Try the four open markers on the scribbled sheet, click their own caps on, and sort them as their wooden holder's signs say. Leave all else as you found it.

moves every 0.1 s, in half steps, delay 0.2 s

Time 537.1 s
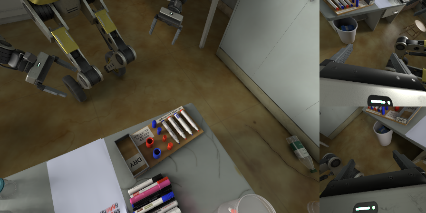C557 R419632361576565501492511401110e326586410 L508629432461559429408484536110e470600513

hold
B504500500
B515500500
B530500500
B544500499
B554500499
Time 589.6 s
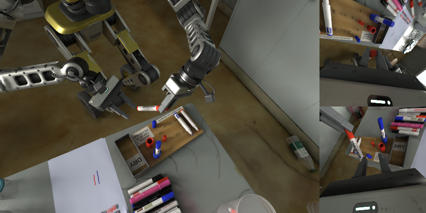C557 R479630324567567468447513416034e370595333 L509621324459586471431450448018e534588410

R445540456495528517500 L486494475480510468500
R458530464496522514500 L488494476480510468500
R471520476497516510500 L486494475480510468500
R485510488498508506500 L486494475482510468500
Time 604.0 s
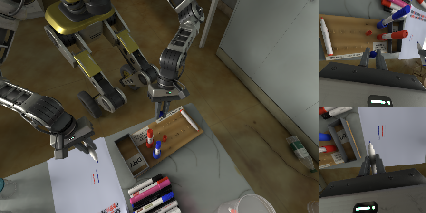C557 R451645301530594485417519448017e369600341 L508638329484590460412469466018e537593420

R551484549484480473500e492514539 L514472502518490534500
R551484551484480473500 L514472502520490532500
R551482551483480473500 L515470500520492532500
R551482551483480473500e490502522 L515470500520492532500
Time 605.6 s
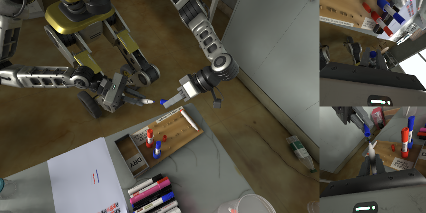C557 R494628339591541488477523406017e373606347 L512621331430570485455441433018e535585410

hold
R500500500
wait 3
R507498498
R514496495500498500500
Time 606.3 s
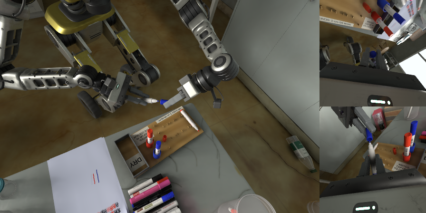C557 R496627339591541488477524406017e374607346 L512621331430570485455441433018e535585410

R517494492
R517494492
R516494494
R514494495
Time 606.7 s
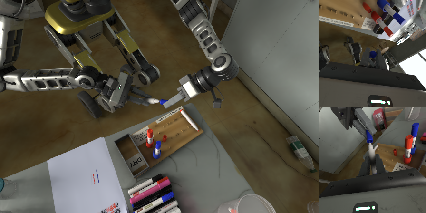C557 R498626338591541489478524405017e377607343 L512621331430570485455441433018e535585410

R509498496501500502500
R507500498502500507500
R506496500505500514500
R504492499507500520500
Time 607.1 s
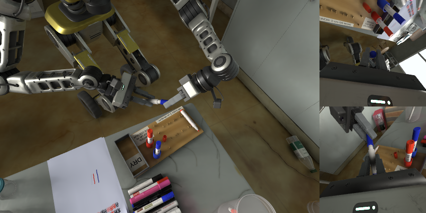C557 R501625337590542489477524406017e380608342 L512621331431570485455441433018e535585410

R501494498
R500498500502500507500
hold
R500500500500500500500
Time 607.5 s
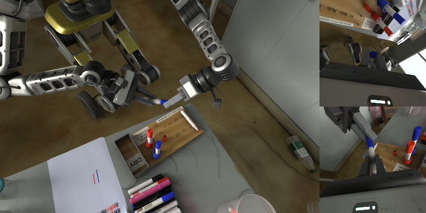C557 R502624337586551491475525406017e383607337 L512621331430570485455441433018e535585410

L500500500
hold
R502500499
R514494495
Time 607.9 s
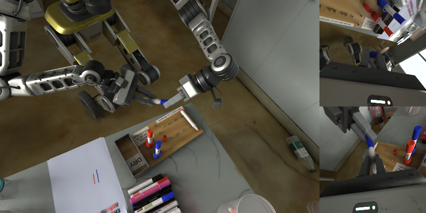C557 R502624337585551491475525406017e383607337 L512621331430570485455441433018e535585410

R525490490501500502500
R532488488e540510490
R537484487500500500500 L491500502501502502500
R530484487
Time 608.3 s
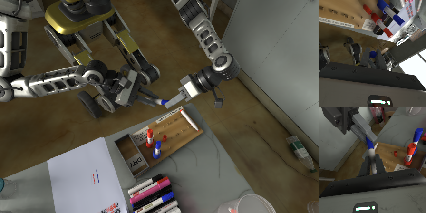C557 R505623336584554492475525407017e388608335 L515621331432571483455441433018e536585410

R522488489
R508494494
R494498498
R485502502
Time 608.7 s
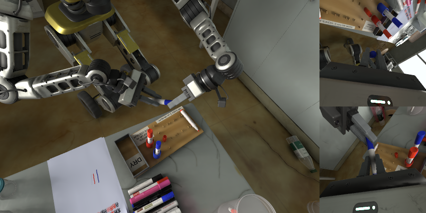C557 R505623336584554492475525406017e389608335 L515621331431571484455441432018e536584410

R480506505
R486504505
hold
hold
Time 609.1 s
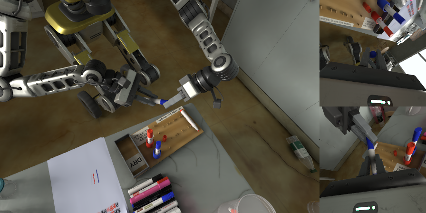C557 R502624336584553491474525407017e385607336 L512621331430570485455441433018e535586410

R500500500
R502500501 L504500499500500500516
R502498501
R502498501
hold
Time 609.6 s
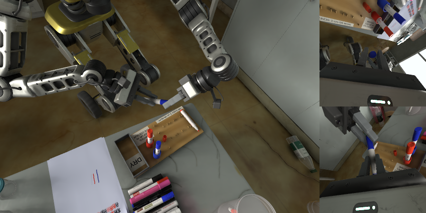C557 R503624336584553491475525407017e385607336 L512621331430570485455441433034e535585410

L502498501
L512488503
R499502498499502502500 L525478507
R488508492500508506500 L545478516496498491500
R475514485501514511500 L561484527493498480500
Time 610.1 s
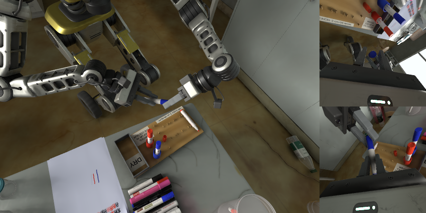C557 R503624336584553491475525407017e386607336 L514620331430570485455441433034e537584410

R462520479500522515500e486510527 L563504534491498471500
R455526473499528518500e487512532 L557520536490498466500
R451528472501530521500e490510528 L552530537488498466500
R450528472501530521500e492508523 L553530535487498465500
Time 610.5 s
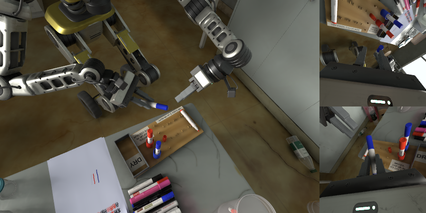C557 R495628332576561479458522412017e383609341 L527619338445581480445447435034e544584420

R450528472501530521500e494510521 L550532536489498464500
R450528472501530521500e497508518 L550530536489496464500
R450528470501530521500e500508515 L553528535489496464500
R453530469501528521500e505508514 L553528535488498466500
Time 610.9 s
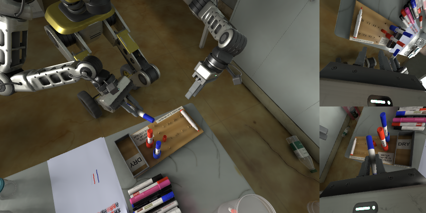C557 R486633327562571466440515422017e381610345 L537625345466590472435456438034e548587433

R457536459501528521500 L553526535488498466500
R465538447501528521500 L552526537489498464500
R483542433502522517500 L553526535489496464500
R502542424501514511500 L553526535488496466500
